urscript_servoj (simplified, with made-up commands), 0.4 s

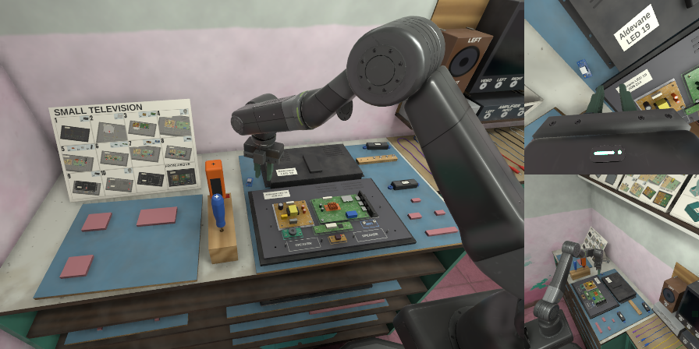R joints -39 59 57 0 64 69, 605 351 88, 0 0 -100, -51 -86 0, 28. Torso joints 474. Base. Camera -12 459 637, 74 -12 -66, -16 -99 0
servoj([-0.6730, 1.0336, 0.9987, -0.0001, 1.1123, 1.2106])
rq_move(190)
set_torso([0.474])
set_base([0.000, 0.000, 0.0000])

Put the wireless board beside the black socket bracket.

servoj([-0.6662, 1.2035, 0.6852, 0.0031, 1.2499, 0.9586])
